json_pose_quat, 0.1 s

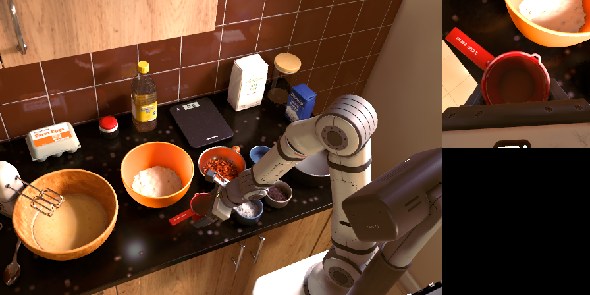R 407 243 84, 34 45 -82, 80 -60 0, 78. Camera -264 619 1229, 57 -35 -74, -42 -90 10
{"arm": {"position": [0.407, 0.243, 0.084], "rotation": [0.132, -0.854, -0.427, -0.267], "gripper": 0.078}}

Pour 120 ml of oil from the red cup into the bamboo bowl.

{"arm": {"position": [0.414, 0.256, 0.120], "rotation": [0.134, -0.852, -0.430, -0.266], "gripper": 0.073}}
